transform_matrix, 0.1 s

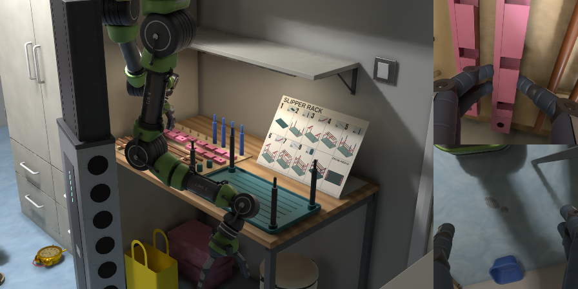R 153 -406 -21, 0 0 -100, 100 0 0, 126, tips 0 -75 146, 12 74 147, -12 74 147. L 388 620 45, 16 4 -99, -95 -26 -17, 24, tips 0 21 144, 12 -21 147, -12 -21 146. Base. Camera -502 -1652 1007, 42 82 -39, 89 -45 0
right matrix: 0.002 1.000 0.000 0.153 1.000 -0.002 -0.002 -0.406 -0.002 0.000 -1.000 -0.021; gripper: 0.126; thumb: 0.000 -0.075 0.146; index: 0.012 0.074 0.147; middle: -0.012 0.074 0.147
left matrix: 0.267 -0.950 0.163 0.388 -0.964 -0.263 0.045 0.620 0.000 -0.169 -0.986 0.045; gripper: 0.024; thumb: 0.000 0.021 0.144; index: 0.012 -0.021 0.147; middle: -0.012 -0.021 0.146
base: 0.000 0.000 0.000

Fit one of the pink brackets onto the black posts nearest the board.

right matrix: 0.002 1.000 0.000 0.153 1.000 -0.002 0.000 -0.406 0.000 0.000 -1.000 -0.021
left matrix: 0.333 -0.902 0.275 0.394 -0.943 -0.322 0.085 0.605 0.012 -0.288 -0.958 0.058; gripper: 0.010; thumb: 0.000 0.003 0.138; index: 0.012 -0.007 0.142; middle: -0.012 -0.007 0.142
